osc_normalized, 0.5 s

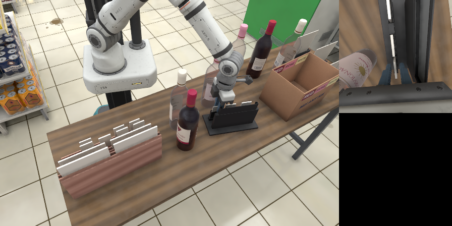R 428 425 91, 0 -1 -100, 100 -2 0, 20. Camera 1011 76 822, -62 15 -77, 21 98 2

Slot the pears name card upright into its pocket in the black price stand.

[0.199, 0.013, 0.615, 0.198, -0.198, 0.014, 0.64]
